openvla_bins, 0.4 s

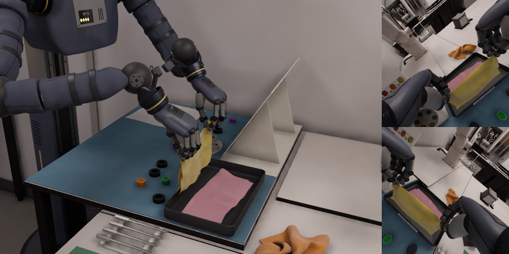R -19 60 1072, 0 86 51, 98 10 -18, 0, tips 15 41 122, 21 54 124, 4 56 124, -13 52 121, -27 54 109. L 48 -5 1220, -6 94 35, -84 -23 49, 0, tips 15 -43 122, 21 -57 125, 4 -56 124, -13 -52 122, -28 -54 109. Base. Camera 670, 2 -91 -41

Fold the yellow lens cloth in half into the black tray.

128 131 129 128 128 128 0 128 128 128 128 128 128 128 128 128 128 128 128 128 128 128 128 130 129 128 128 128 0 128 128 128 128 128 128 128 128 128 128 128 128 128 128 128 128 128 128
